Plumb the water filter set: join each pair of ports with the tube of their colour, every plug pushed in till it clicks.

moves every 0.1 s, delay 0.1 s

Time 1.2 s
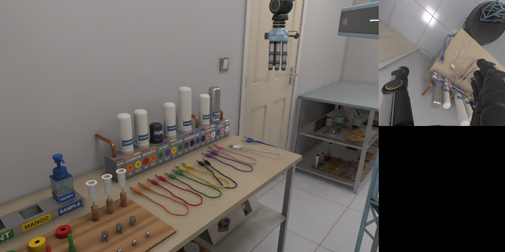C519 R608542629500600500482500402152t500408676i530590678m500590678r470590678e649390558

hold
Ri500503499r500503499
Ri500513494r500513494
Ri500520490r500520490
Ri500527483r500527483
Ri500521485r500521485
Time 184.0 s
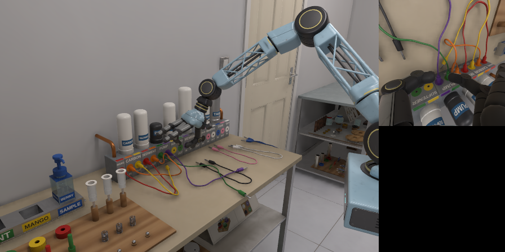C519 R492623551457589486427456448026t500474658i530625657m500523660r470624657e615497541

R506504483503525494500e473470451
R505501484502525495500e476476455
R504500485501524496500e478481458
R503499486500524496500e479484459
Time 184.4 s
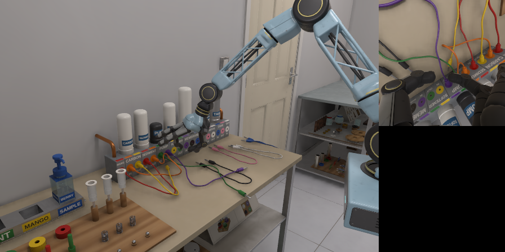C519 R494625544462592503410463477026t500474658i530624657m500523660r470625657e605484521

R502498486500525496500e479487460
R500497488500525496500e480490463
R499498489500526497500e481494468
R499498490500526497500e482497473
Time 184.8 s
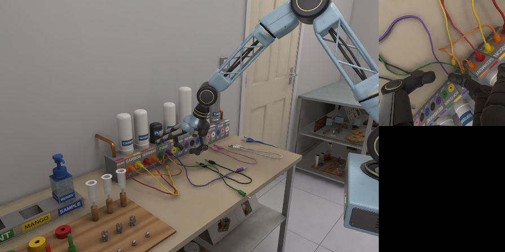C519 R495624539469594515406468512026t500474658i530624657m500523660r470625657e597479506

R498498490500527497500e481499474
R497498490499531496500e478501472
R495498490498534496500
R494497489498537497500
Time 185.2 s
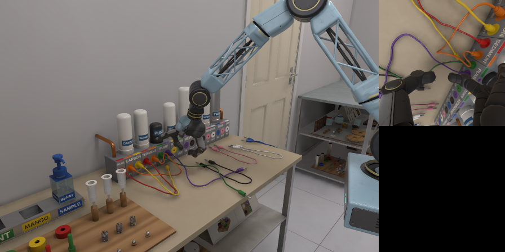C519 R495623535482596524418472551026t500474658i530624657m500523660r470625657e589478495

R493496489497544497500
R491496488495550497500
R488496490494553498500
R486497494494553499500e473522496
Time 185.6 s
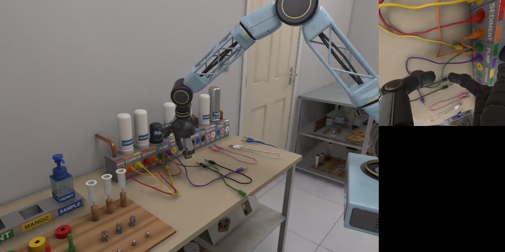C519 R492621531502597523467479592026t500474658i530624657m500523660r470625657e578482484

R483496497494553500500e476522502
R482497499494553502500e479521504
R484499494495552503500e485515501
R490503488496551504500
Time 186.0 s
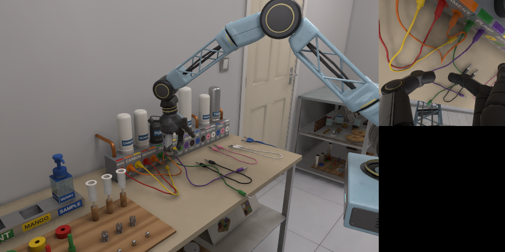C519 R485619529513599507543488589026t500474658i530624657m500524660r470625657e568491484

R493512485497546504500
R495520484498539504500
R496523486498528503500
R498519490499519503500
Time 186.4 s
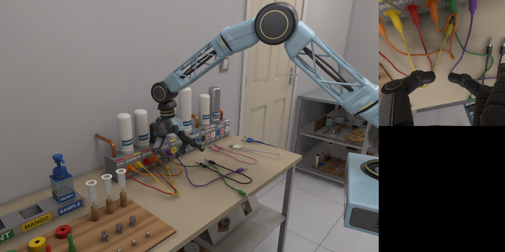C519 R482625522508600496588494546026t500474658i530624657m500523660r470625657e564494481

R499511495500509502500
hold
R500500500500500500500
hold
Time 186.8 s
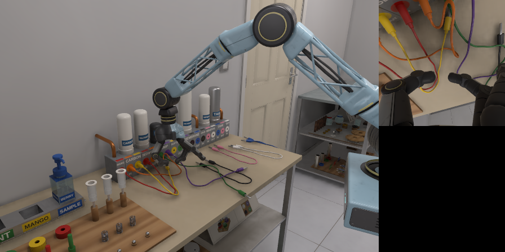C519 R481629520506600495593496535026t500474658i530624657m500524660r470625657e562496480

hold
R500507502
R499517503
R499529503
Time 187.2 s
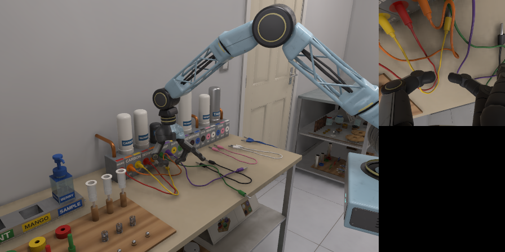C519 R481631521506600495594496535026t500474658i530624657m500524660r470625657e562496480

R500535501
R501535500
R500530500t500502500m500498500
R500520500t500505500m500495500
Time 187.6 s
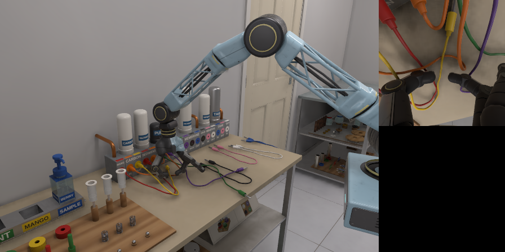C519 R481645521506600495593496535026t500474658i530624657m500523660r470625657e557503482

R500511500
Rt500504500m500495500
R502504500500499500500t500498500m500495500
Rm500495500
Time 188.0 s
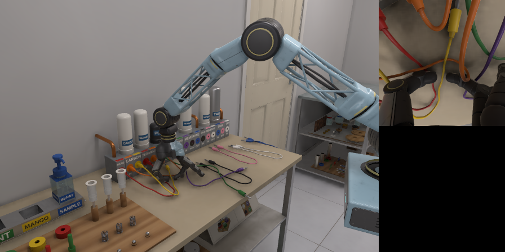C519 R480649521505600495594497535017t500478657i530624657m500518660r470625657e555506483

R502503499m500495500
Rm500495500
Rm500495500
Rm500495500
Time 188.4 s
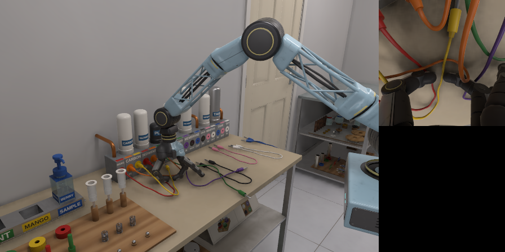C519 R481649521505600495593497536012t500476656i530624657m500512660r470625657e555506484

Rm500495500
Rm500495500
Rm500495500
Rt500506500i500499501m500493496r500499501
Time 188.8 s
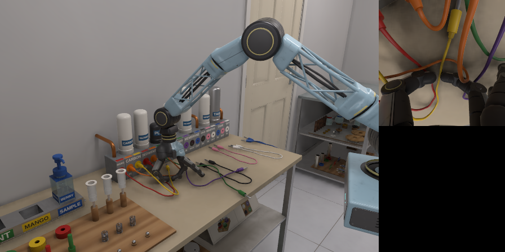C519 R481649521505600495593497536006t500476656i530624657m500506660r470625657e555506484

Rt500516494i500495505m500481485r500494505
Rt500524488i500493506m500471475r500493506
Rt500524486i500493506m500470473r500492506
R502501499t500524486i500492506m500469473r500492506
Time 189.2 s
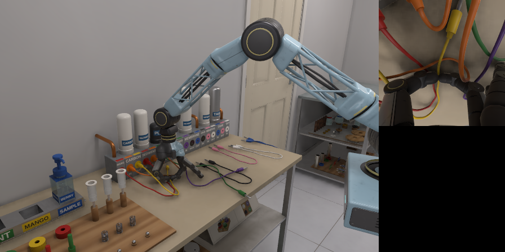C519 R481649521505600495593497536000t500481656i530619662m500502658r470619662e555506484

R502496499500500499500i500492506m500468472r500492506
R502489497t500524485i500492506m500467471r500492505
R503481493500502499500i500492505r500492505
R505476489501504499500t500525484i500492505r500492505e511483491
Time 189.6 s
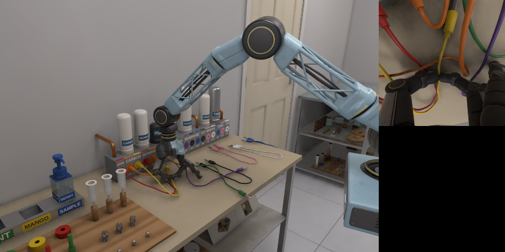C519 R481646521506600495594497535000t500483657i530611668m500502659r470609669e556505483

R509475485501505499500i500494504r500492505e513480488
R512477482500506499500i500493504m500466469r500492504
R515483480500506499500i500496502r500494503
R518490478500506499500i500498501r500496502
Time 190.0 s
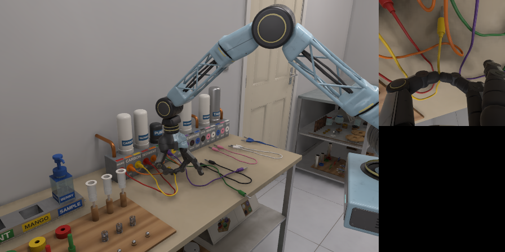C519 R485637514506600495596495527000t500483658i530602674m500503660r470599674e561497478

R519493479500505499500i500498501r500496502
R518494481500504499500r500497501
R514496486500503500500
R510497489499502500500
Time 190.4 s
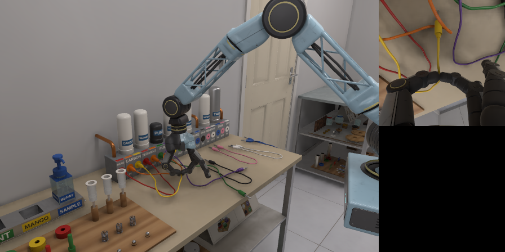C519 R493634506506600495598495520000t500483658i530600675m500503660r470595676e566489472

R506498494i500499500
R502499498
R500500500500500499500i500498500
Ri500497501
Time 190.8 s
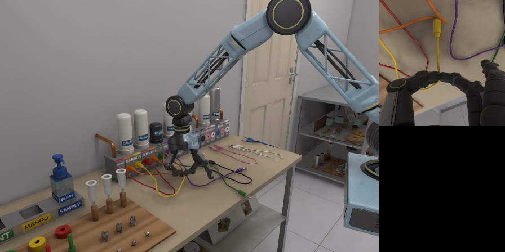C519 R495633503506600494598495519000t500483658i530598675m500503660r470594676e568487470

R500500500i500497501
hold
hold
hold
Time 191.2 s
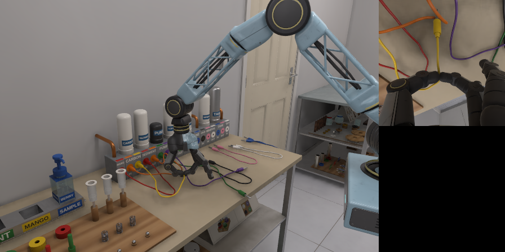C519 R495633503507600494598494519000t500483658i530595676m500503660r470594676e568487470

hold
hold
R503491496500502500500
R505481492500504500500
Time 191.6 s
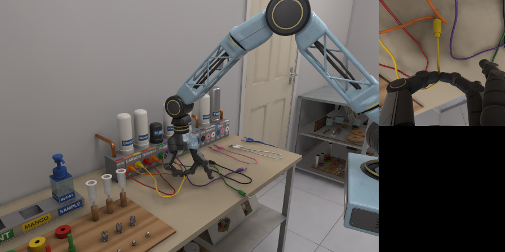C519 R495633503507600494598494519000t500483658i530595676m500503660r470594676e568487470

R508471488500506501500
R511468485500508500500
R516470484500511500500
R522478483500513500500
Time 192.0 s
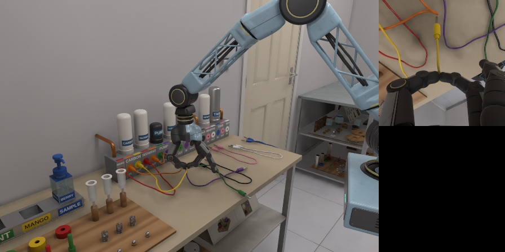C519 R499621498505600494600495509000t500484658i530595676m500503660r470594676e575480465

R527487482500515499500
R529495482500516499500
R522506479500513500500
R514517476500509500500
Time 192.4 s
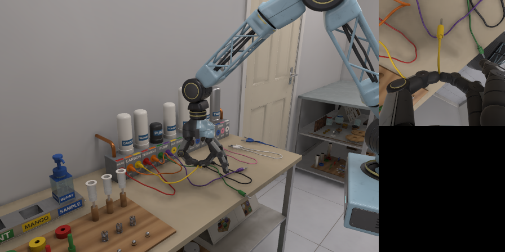C519 R510617490504600493599495486000t500484658i530595676m500503660r470594676e585472459

R503528475500504499500
R495533476
R490535477e474518486
R490534478e473520480
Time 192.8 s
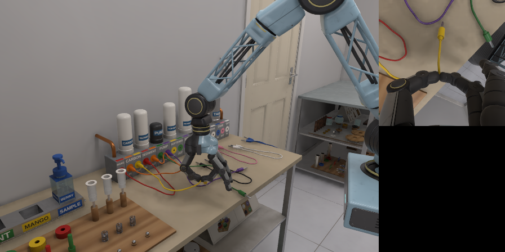C519 R511628480504600492598495481000t500484658i530595676m500503660r470594676e582474455

R489533479500500500500e474521479
R489532482m500466469e476520485
R491528487t500517488i500508497m500477479r500508496e481517493
R495522491t500503496i500517491m500500494r500520489e487512498
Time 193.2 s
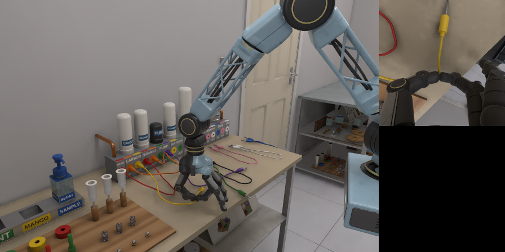C519 R506642472504600493598494481000t500484658i530595676m500503660r470595676e570483447

R498511496t500492500i500521487m500518499r500519489e493506500
R499503499t500490500i500516489m500520500r500519487e498501500
Rt500489501i500514489m500519502r500514489e501500500
Rt500495500m500508501
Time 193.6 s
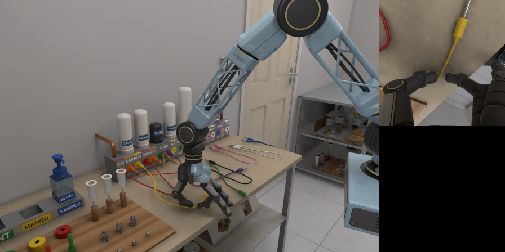C519 R505647470504600493598495481019t500477658i530617663m500520659r470618662e567487447

Rt500499500m500501500
hold
Ri500501499
hold
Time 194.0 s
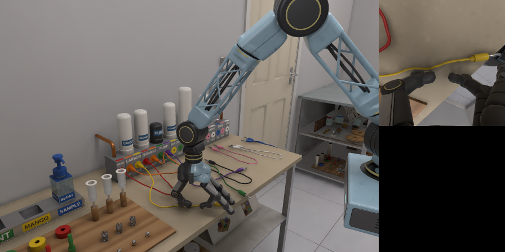C519 R505647470504600492598495481026t500474657i530624657m500524660r470624657e567487447

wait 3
R501498500500499500500
R503490501499493500500
R506481502499485500500
R511478504498470500500
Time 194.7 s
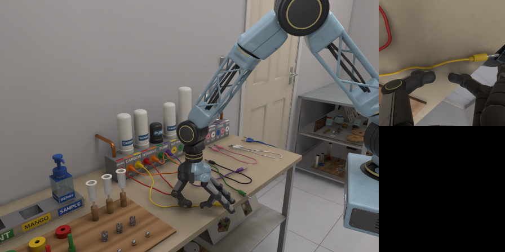C519 R505645470504600492599495485026t500474658i530624657m500524660r470624657e568486447

R515480505496456500500
R518485507496449499500
R518489508496447498500
R518491506497445497500
